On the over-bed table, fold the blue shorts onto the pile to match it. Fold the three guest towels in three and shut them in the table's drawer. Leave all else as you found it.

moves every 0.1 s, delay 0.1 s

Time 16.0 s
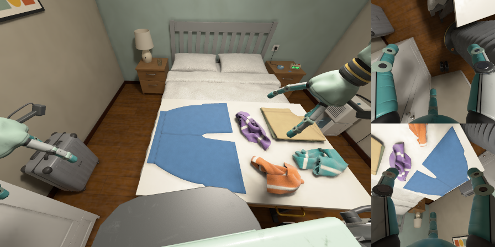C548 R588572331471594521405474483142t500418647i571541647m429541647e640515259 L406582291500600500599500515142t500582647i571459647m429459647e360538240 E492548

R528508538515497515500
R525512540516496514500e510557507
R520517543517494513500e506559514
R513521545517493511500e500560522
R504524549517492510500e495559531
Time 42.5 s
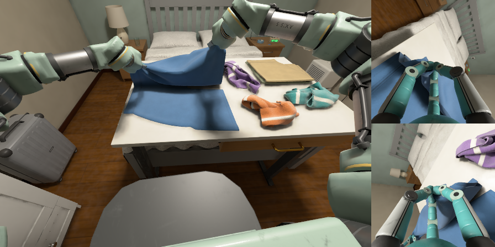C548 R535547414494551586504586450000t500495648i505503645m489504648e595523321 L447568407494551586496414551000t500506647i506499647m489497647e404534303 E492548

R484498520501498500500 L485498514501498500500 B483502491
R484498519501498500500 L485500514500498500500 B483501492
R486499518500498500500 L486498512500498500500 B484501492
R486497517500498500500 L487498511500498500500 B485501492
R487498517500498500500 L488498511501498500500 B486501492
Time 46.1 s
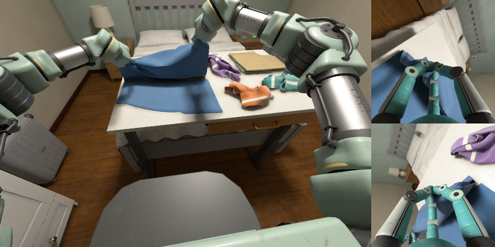C548 R519547427487552584508585448000t500495648i505503645m489504648e577526328 L431568418487552584492415552000t500506647i506499647m489497647e406537305 E492548

R505504463497500499500 L502501479497500500500
R506504464497500499500 L502502479497500500500
R505504464497500500500 L503502479497500500500
R506506465497501500500 L502502479497500499500
R506507465496501500500 L503502479497500499500
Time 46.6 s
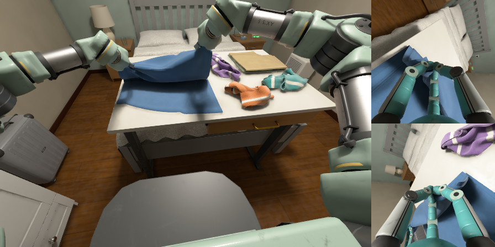C548 R522550411488556582509583445000t500495648i505503645m489504648e588523324 L432569409487556582492417555000t500506647i506499647m489496647e401535301 E492548

R505509466496500499500 L503504479497500499500
R505511465496500499500 L503506479497500500500
R505514466497500499500 L503508479496500500500
R505515466497500500500 L502509480
R504517467496500500500e511501495 L502510480496500499500
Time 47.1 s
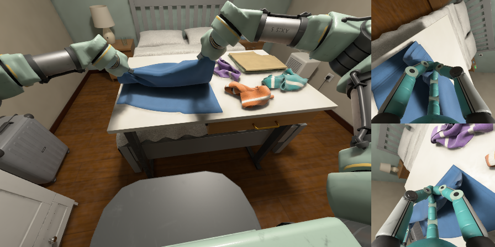C548 R524555396489560579509580441000t500495648i505503645m489504648e595522321 L433572400488560579491420559000t500506647i506499647m489496647e396534298 E492548

R504518468496500500500 L503511480
R504519470496500499500 L503511481496500500500
R504521471496500499500 L503512482497500500500
R504522472496500499500 L503512483496500500500
R504523473496500500500 L502513483496500499500
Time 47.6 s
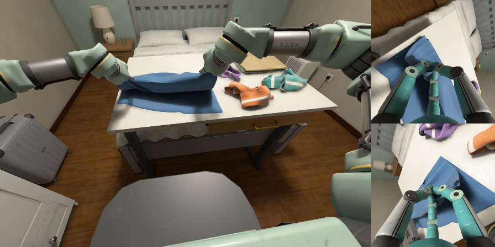C548 R526564383489564576510577437000t500495648i505503645m489504648e600523318 L435577392488564576491423563000t500506647i506499647m489496647e393534296 E492548

R504525474496500499500 L502514484495500499500
R503527475496500499500 L501515484496500499500e497503498
R503528477496500499500 L502516486496500500500
R503529479496500500500 L502517487496500500500
R503530482496500500500 L502517489
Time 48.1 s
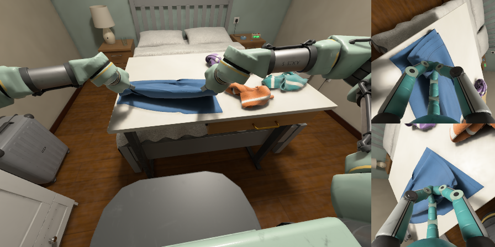C548 R527575372490568572510573433000t500495648i505503645m489505648e603527318 L435585386489568572490427567000t500506647i506499647m489496647e391535295 E492548

R502532485e499515504 L502519490497500499500
R502532487 L501519492
R501532489 L501519493
R501528491 L500516495
R501522494e496505503 L500512496
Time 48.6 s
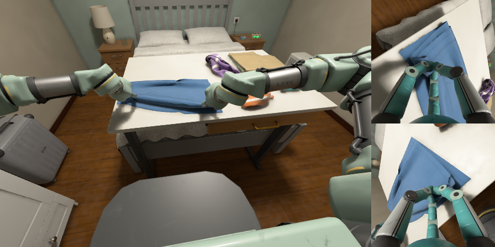C548 R528590366490571570510571430000t500495648i505503645m489505648e603534319 L436593382489571570489430570000t500506647i506499647m489496647e390539295 E492548

R500512496e496496502 L500507497
Re497494501 L500503498
R500500499
hold
hold
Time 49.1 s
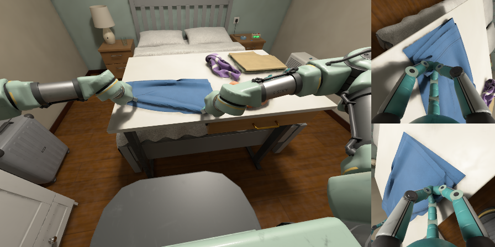C548 R529595365489571570510571430000t500495648i505503645m489504648e602534320 L436596381490571570489430570000t500506647i506499647m489496647e390541295 E492548

hold
hold
R501499499
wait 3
R500491502 L499495501501500500500
R499482507501500500500 L499490504
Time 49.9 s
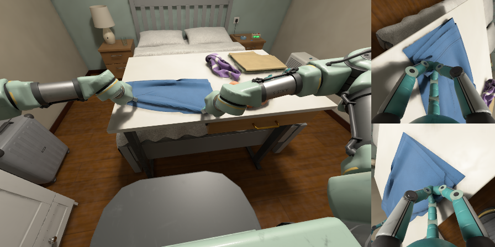C548 R529596365490571570510571430000t500495648i505503645m489504648e602534320 L436596381490571570489430570000t500506647i506499647m489496647e390541295 E492548

R498469513502500500500 L498483508502500501500
R497462518502500500500 L499478511503501501500
R496457521503500500500 L499476513
R496456523e494479498 L498476514503500500500
R496458524503500500500e494480498 L498476515503500500500
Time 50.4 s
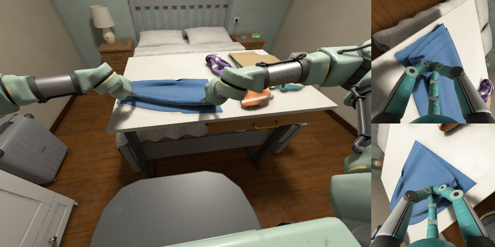C548 R528584371490569571510572432000t500495648i505503645m489504648e602529319 L436590385490569572490428568000t500506647i506499647m489496647e391539295 E492548

R496459525503500501500 L498476515503500501500
R496462526503500501500 L498477516503500501500
R495463527503500501500 L497478516503500501500
R496465529503500500500 L497480517503500500500
R495467529503500500500 L498480517503500500500
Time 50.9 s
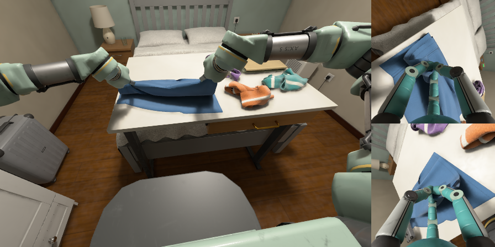C548 R526567383489566574510575434000t500495648i505503645m489504648e599521318 L434581392489566574491425565000t500506647i506499647m489496647e393535297 E492548

R495470530503500500500 L498481518504500500500e510493506
R495471531504500501500 L498481518504500501500e511495507
R496472533504500501500 L497482518504500501500e511496507
R495473534504500501500 L497483519504500501500
R495474536504500500500 L496483520504500500500
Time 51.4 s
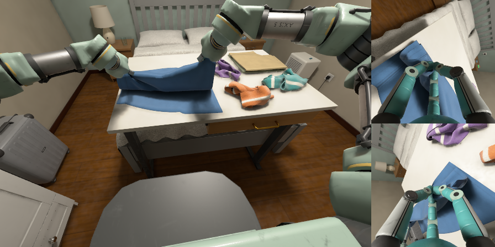C548 R524554397489563577509578438000t500495648i505503645m489504648e594518320 L433573401488562577491422562000t500506647i506499647m489496647e397533299 E492548

R494475537504500500500 L497482521504500500500
R495476538504500500500 L497483522504500500500
R494477539504500501500 L497484522504500501500
R494478541505500501500 L497485523504500501500
R494480542 L496485523504500501500
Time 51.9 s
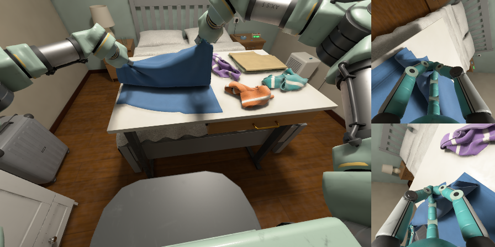C548 R521543414488559580509581442000t500495648i505503645m489504648e584517323 L432566411488558581492418557000t500506647i506499647m489496647e402532302 E492548

R494481544504500500500 L497486524504500501500
R494483543504500500500 L496487523504500501500
R495486537504500500500 L498489520
R496489528504500501500 L498491515503500500500
R498494515 L499494508
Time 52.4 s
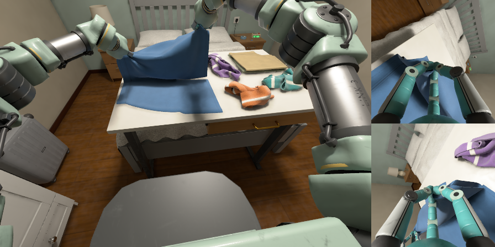C548 R518536433488555583508584446000t500495648i505503645m489504648e566519328 L430561422488554583493416553000t500506647i506499647m489496647e410533307 E492548

R500496505
R501498499
hold
hold
L500498498
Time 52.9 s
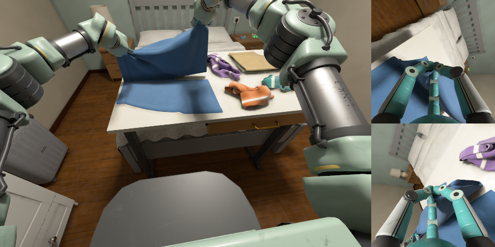C548 R518535438487553584508585448000t500495648i505503645m489504648e560520328 L430560424488552584493415552000t500506647i506499647m489496647e413534308 E492548

hold
L501498498
R500499496
hold
R501498496 L501498498
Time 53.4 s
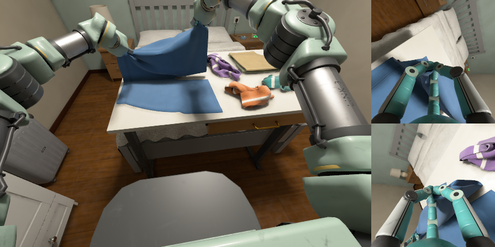C548 R518535437487553584508585448000t500495648i505503645m489504648e561520328 L430560424488552584493415552000t500506647i506499647m489496647e413534308 E492548

R501498497
hold
hold
R501499497
R501503493 L501500496
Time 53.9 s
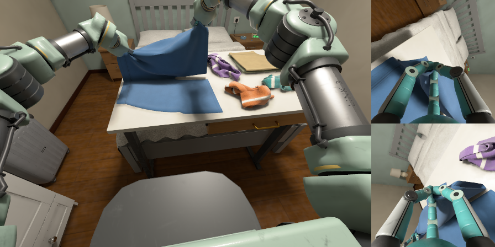C548 R518535437487553584508585448000t500495648i505503645m489504648e561520328 L430559424488552584493415552000t500506647i506499647m489496647e413534308 E492548

R502507488 L501503493499500500500
R504514481499500500500 L501507489
R504518476 L501510487
R504522472498500500500 L502511485499500500500
R504522472 L502512485
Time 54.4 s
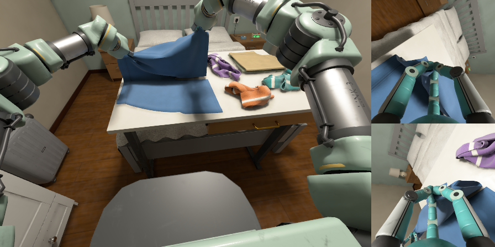C548 R519539432487553584508585447000t500495648i505503645m489504648e569521328 L430562422488553584493415552000t500506647i506499647m489496647e410534307 E492548

R504523472 L502512485498500500500
R504522473499500500500e521504496 L502513485
R504523472 L502512485
R504522473498500500500 L502512484499500499500
R504522473 L502512484498500499500
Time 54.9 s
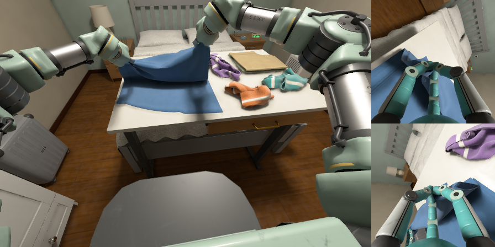C548 R520550421488554583508584446000t500495648i505503645m489504648e581522326 L431568416488554583493416554000t500506647i506499647m489496647e405536304 E492548

R504523473498500499500 L502512484
R504523473 L502513485
R504523473 L502513485499500500500
R503523473499500500500 L501513485
R504523473498500500500 L502512484498500500500
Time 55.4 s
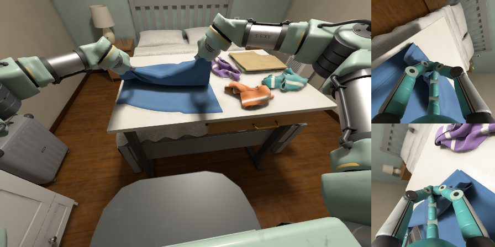C548 R522560410488556582509583445000t500495648i505503645m489504648e589525324 L432574410488556582492417556000t500506647i506499647m489496647e400538302 E492548

R504523473 L502513484
R504523474498500500500 L502513484
R504523474498500500500 L502514484499500500500
R503523474498500500500 L502513484
R504523473497500500500 L502513484498500500500e496504498
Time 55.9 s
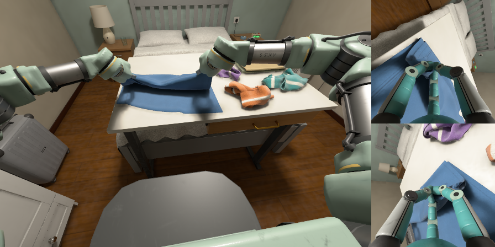C548 R524571398488558581509582443000t500495648i505503645m489505648e595529322 L433580403488558581492418557000t500506647i506499647m489496647e397540300 E492548

R503523473497500499500 L502513484e496502497
R504523474497500499500e505506499 L502513484498500499500
R504524474497500499500 L502514484
R504522474 L502513484498500499500
R503523474497500500500e501504500 L502514484498500500500
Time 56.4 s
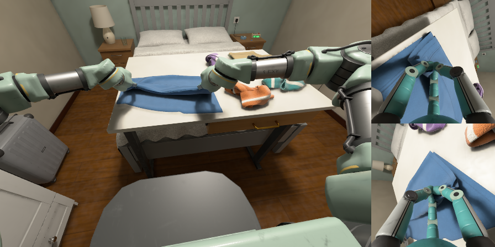C548 R525582387489561578509579440000t500495648i505503645m489505648e599532321 L434587397488560579491420559000t500506647i506499647m489496647e394541298 E492548

R503524474e494488500 L503515484
R502522475497500500500e484464499 L503514484499500500500
R499519477e469448500 L502512486499500500500
R502514482498500499500e461441498 L501508489
R504507489e469456497 L500504493499500500500
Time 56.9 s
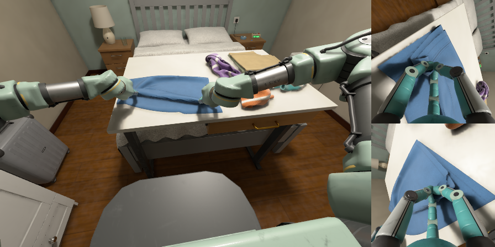C548 R526593377488564576509577437000t500495648i505503645m489505648e595523321 L435594390488561578491421561000t500506647i506499647m489496647e392544296 E492548

Re483476497
hold
hold
hold
hold
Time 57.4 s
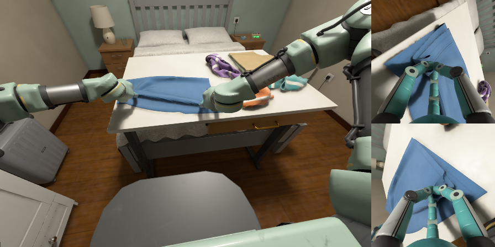C548 R527595374489564576510576436000t500495648i505503645m488505648e587512320 L435595389488562578491422561000t500506647i506499647m489496647e391544296 E492548

hold
R500499499
R499499500
hold
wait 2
R500499498e488488499 L500499496
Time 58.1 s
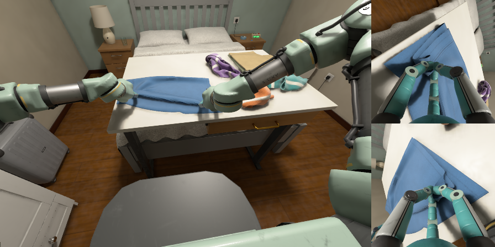C548 R527595375489565576510576436000t500495648i505503645m488504648e587512320 L435595389488562578491422561000t500506647i506499647m489496647e391544296 E492548

R502500497e478478497 L499500494
R503499496499500500500e479478496 L498501492501500500500
R504499496e490489498 L498501492
R503499497e498498500
L500499497
